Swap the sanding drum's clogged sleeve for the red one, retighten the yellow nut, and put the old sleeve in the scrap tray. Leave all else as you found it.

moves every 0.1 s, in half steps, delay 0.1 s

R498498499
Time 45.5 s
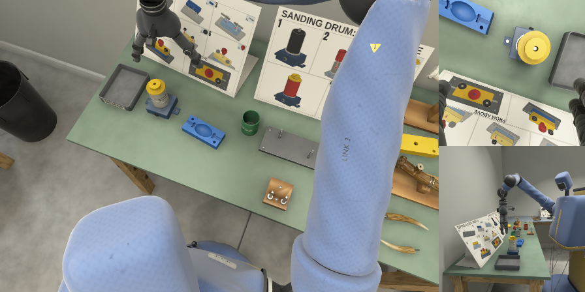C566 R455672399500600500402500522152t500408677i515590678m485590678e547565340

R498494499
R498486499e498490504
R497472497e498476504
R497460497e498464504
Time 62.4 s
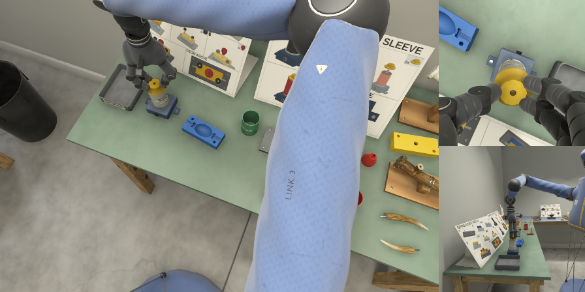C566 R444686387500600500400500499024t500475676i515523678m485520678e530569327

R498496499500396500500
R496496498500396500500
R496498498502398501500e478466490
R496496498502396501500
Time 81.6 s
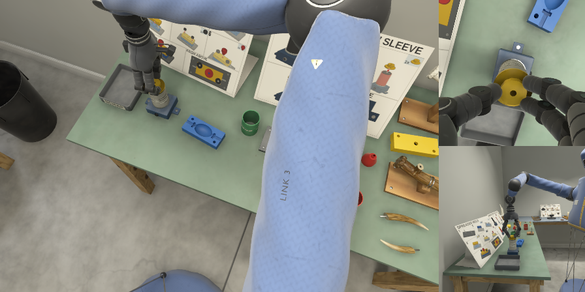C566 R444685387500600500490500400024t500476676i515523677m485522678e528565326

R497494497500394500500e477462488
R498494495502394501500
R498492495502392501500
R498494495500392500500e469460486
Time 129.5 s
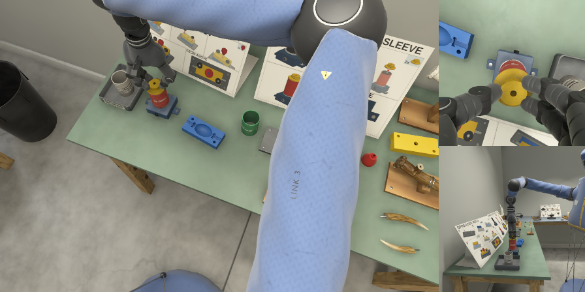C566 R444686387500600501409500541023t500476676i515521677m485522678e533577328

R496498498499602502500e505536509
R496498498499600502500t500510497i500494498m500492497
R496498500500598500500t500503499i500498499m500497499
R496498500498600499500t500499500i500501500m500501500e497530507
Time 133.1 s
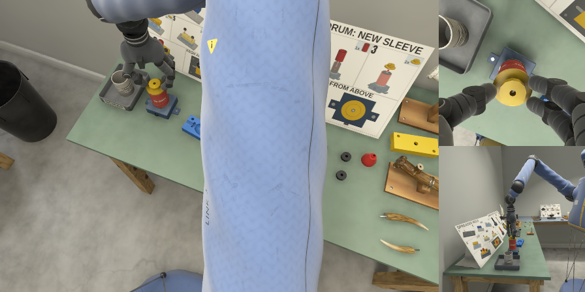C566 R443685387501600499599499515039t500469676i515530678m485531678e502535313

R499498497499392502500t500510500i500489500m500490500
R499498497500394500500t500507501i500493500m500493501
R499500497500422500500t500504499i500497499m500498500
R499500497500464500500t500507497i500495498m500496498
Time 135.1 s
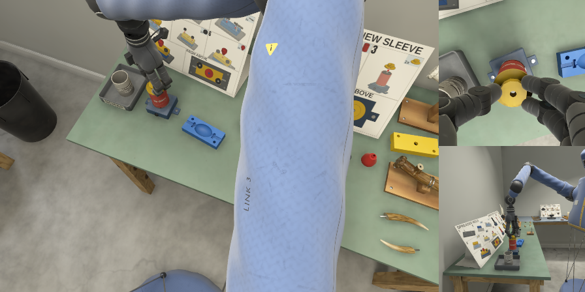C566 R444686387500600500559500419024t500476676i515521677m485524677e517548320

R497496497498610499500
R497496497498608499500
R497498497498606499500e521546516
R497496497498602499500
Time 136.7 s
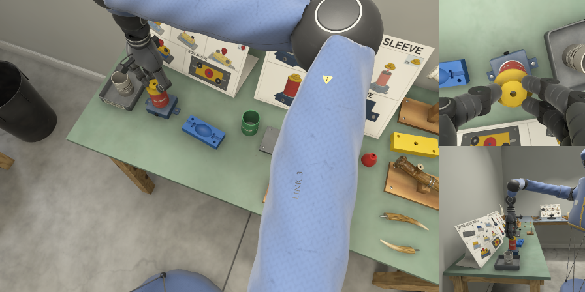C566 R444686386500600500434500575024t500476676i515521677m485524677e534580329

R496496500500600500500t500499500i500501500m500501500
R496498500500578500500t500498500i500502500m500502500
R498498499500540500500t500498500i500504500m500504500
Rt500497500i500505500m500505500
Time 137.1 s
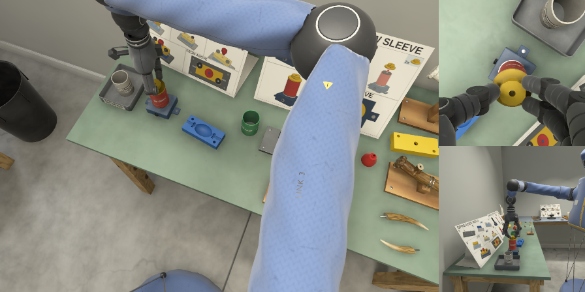C566 R444686387500600500498500600028t500473676i515523677m485525677e534586330

Rm500502500
R497496497500478500500e489466495
R497496497500442500500t500499500i500503500m500501500e484444491
R499494497501416498500t500499500m500501501
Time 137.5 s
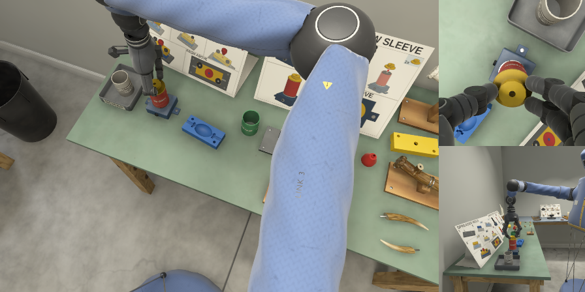C566 R444686387500600500494500600034t500470676i515527677m485528677e534583330

R498496499502404501500t500499500i500503501m500502501e490466493
R500496500500400500500
R501496498500398500500t500499500
R499496497500398500500e490470493
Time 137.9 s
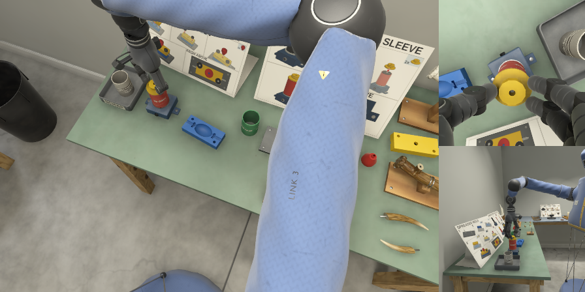C566 R444686387500600500434500575037t500470676i515530678m485529678e531574328

R498496499502398501500
R498496499502398501500
R498498499500398500500e484468491
R500496500500398500500
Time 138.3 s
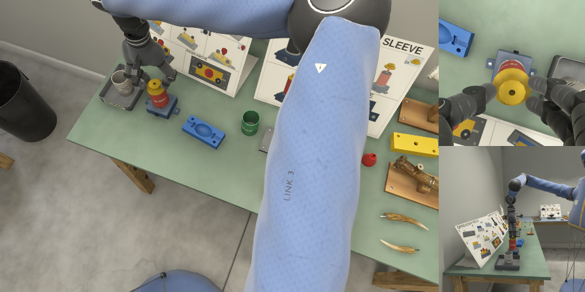C566 R444685387500600500401500511038t500469676i515530678m485530678e530567326

R498496499500404500500
R498496499502410501500e488486497
R497498501502410501500
R498498499500404500500
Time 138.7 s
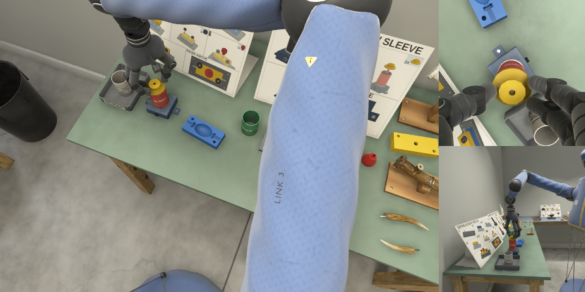C566 R444685387500600500417500444038t500469676i515530678m485530678e526560324

R496496498500396500500
R494496499502394501500e468462488
R496498498502394501500
R496498498502394501500
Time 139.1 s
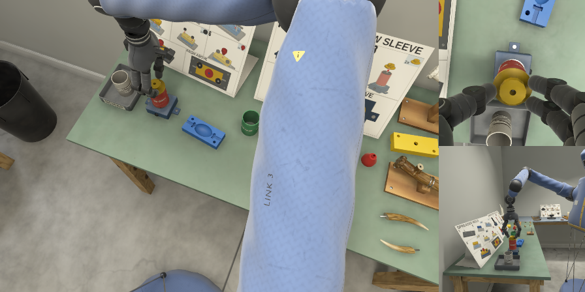C566 R444685387500600499477499403038t500469676i515530678m485530678e521553322

R498500499500392500500e464466486
R496502498500392500500
R496500498502392501500t500506500i500493500m500493500
R497500497502394501500t500501500i500499500m500499500e461466485
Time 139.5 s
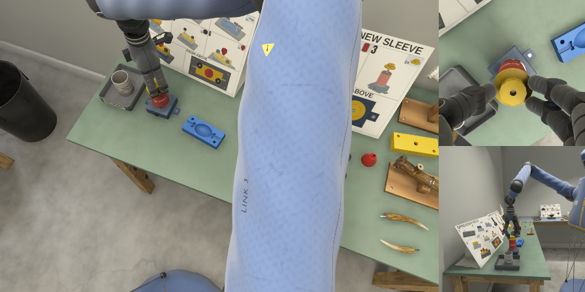C566 R444686387500600499552499415038t500469676i515530678m485530678e514545319

R499498497502410501500t500505499i500496499m500496499
R498498499502450501500t500510497i500492498m500493498
Rt500514496i500488497m500489497
hold
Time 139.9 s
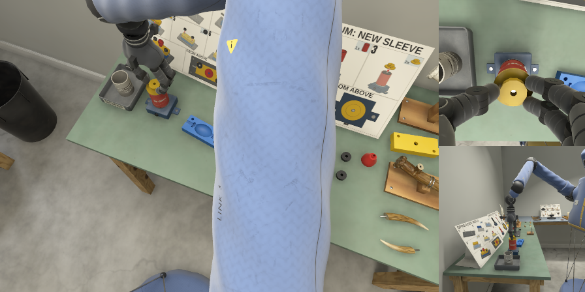C566 R443686387500600500591500460028t500474676i515525677m485525677e507539316

Rt500512497m500491498
R499498497500516500500t500517494i500488496m500488496e517522512
R498498499500556500500t500522492i500485495m500484495e541550525
R500500500498592499500t500522491i500484495m500483494
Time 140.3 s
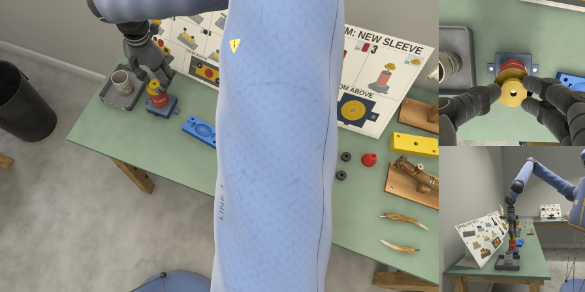C566 R443686387500600500588500452025t500475676i515522677m485523677e512542317

R501498498498608499500t500522491i500483494m500482494
R501498498498610499500
R499498497500610500500e530546520
R499498497499608497500
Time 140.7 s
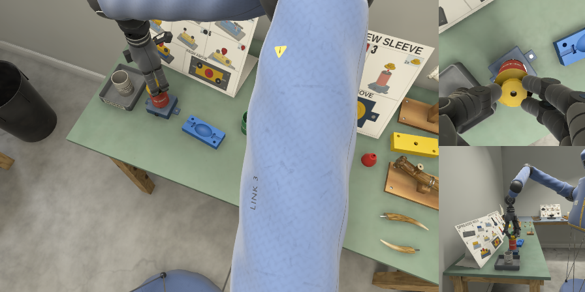C566 R444686388499600499539500408024t500476676i515522677m485523677e519550321

R499498497499606497500
R498498495498604499500
R498498495500598500500e520542513
R497498497500592500500e508522508
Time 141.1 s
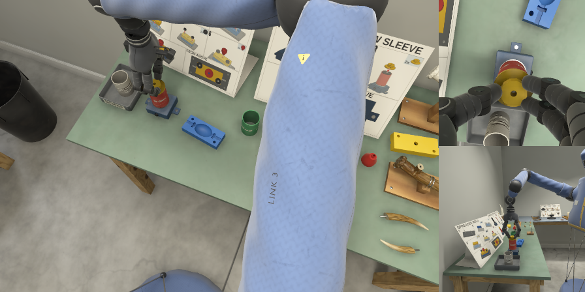C566 R444686387500600500463500407024t500476676i515522677m485523677e525559324

R497498497498590499500
R497498497498594499500e509532510
R497498497498596499500
R497498497500576500500
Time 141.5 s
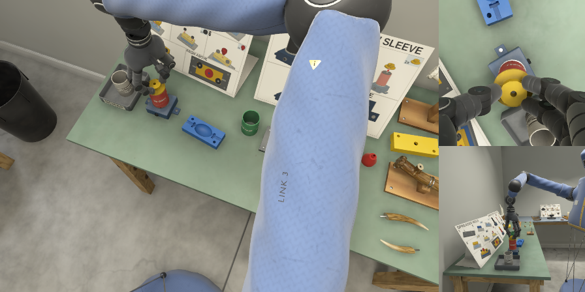C566 R444686387500600500413500451024t500476676i515522677m485523677e528564325

R496498498500552500500
R496498498500542500500t500520492i500486496m500484495e500512504
R496498498500538500500t500517494i500489497m500487496e495500502
R496498498500538500500t500519493i500488496m500485495
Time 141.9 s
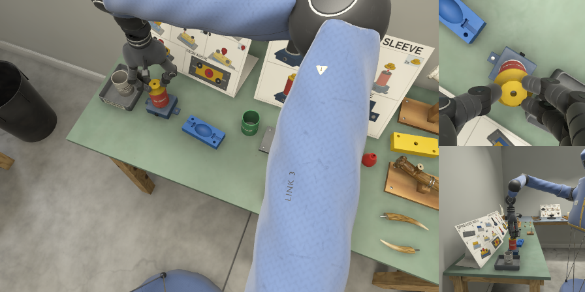C566 R444686387500600500400500494024t500476676i515521677m485523677e530569326

R496498498500538500500t500521491i500486495m500482494e498508504
R498498499500540500500t500523491i500486495e496498500
R497498501500540500500m500481493e488486497
R497498501500540500500t500522491
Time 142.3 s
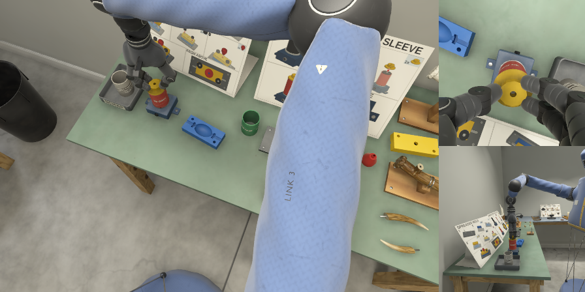C566 R444686387500600500402500521023t500476676i515520677m485523678e530568326

R497498501500538500500i500487495
R497498501500528500500
R497498501500518500500e497504503
R497498501500516500500
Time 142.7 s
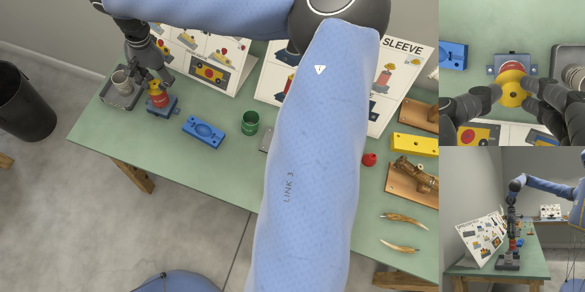C566 R444686386500600500411500545022t500476676i515519677m485523677e530568326

R497498501500514500500
R499498502500514500500
R499498502500514500500i500489496
R498498499500500500500
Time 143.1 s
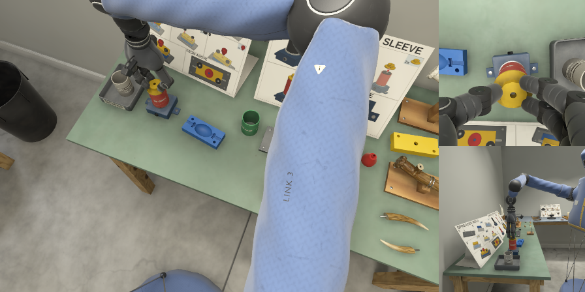C566 R444686386500600500415500553022t500477676i515519677m485523677e530568326

hold
R498498499
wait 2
Rt500521491i500490496m500482493
R497496501t500510496i500495498m500491497
R497494501t500499500i500501500m500500501
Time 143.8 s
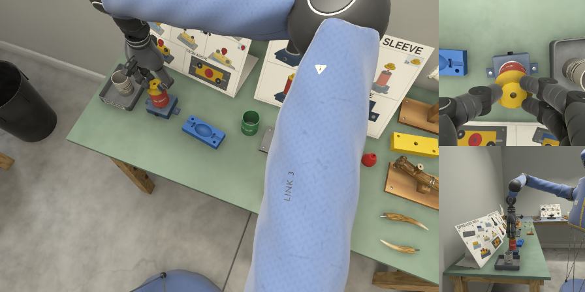C566 R444686386500600500415500552022t500477676i515519677m485523677e530568326

R498494504t500498500i500502500m500501500
R498492504t500498500i500503500m500503500
R497492503t500498500i500503500m500504500
R497488501t500500499m500502500
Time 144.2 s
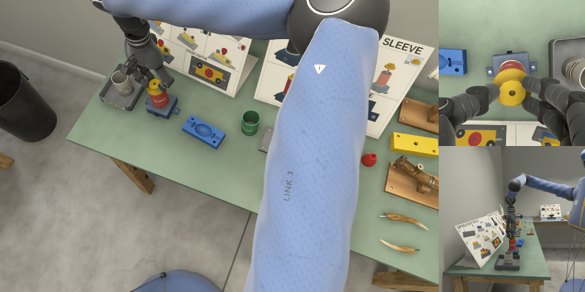C566 R444686387500600500415500553028t500473676i515522677m485525678e530568326

R498478499t500490500i500513500m500510500
R499462497t500480500i500521501m500517500e488460488
R497438497t500480501i500522501m500519500e481434478
R497416497e485432476
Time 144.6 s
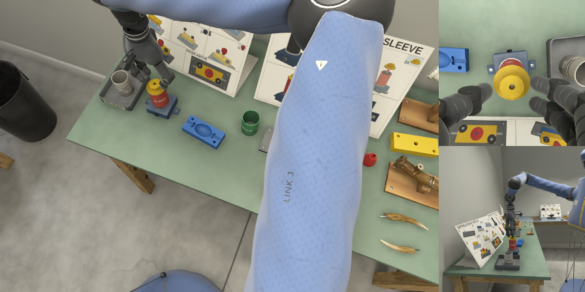C566 R444678387500600500415500553062t500456676i515540678m485541678e528560324

R497410497i500508500m500507500e492448479
R498416499e491456481
R498436499e483454479
R496456498e478454480
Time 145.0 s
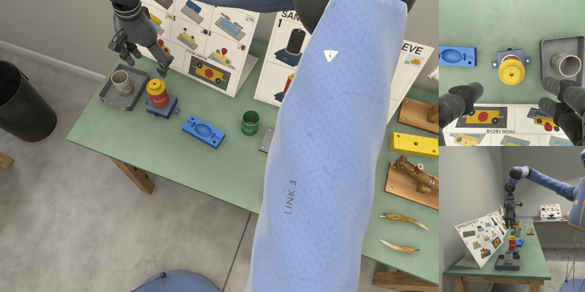C566 R444663387499600500415499553074t500451677i515548678m485547678e527551320

R496476498e483472488
hold
hold
hold
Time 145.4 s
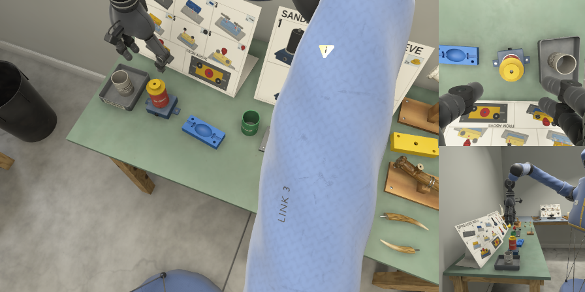C566 R444659387500600500415500553074t500451677i515548678m485547678e525544316

hold
hold
hold
hold
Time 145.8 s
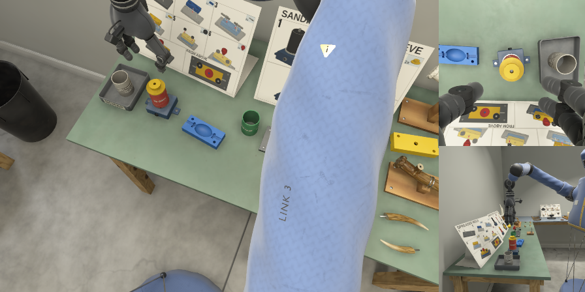C566 R444659387500600500415500553074t500451677i515548678m485547678e525544316

hold
hold
hold
hold
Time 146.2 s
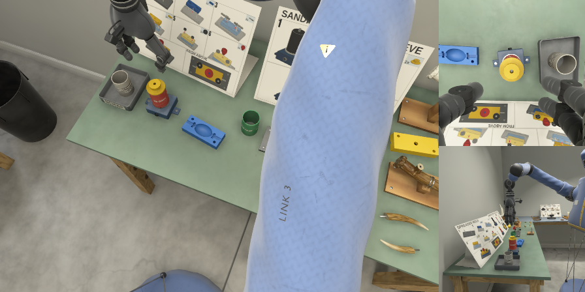C566 R444659387500600500415500553074t500451677i515548678m485547678e525544316

done
